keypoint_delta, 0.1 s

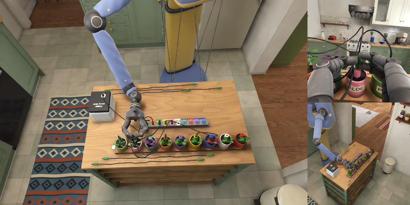R -153 1057 393, 2 -3 -100, -100 -2 -2, 3, tips 0 -15 159, 15 9 161, -15 12 161. Base. Camera 2071, -4 87 50, 100 4 0

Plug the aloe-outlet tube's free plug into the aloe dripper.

R500506500496499499505499499t500524483i500481487m500479487 B500500500
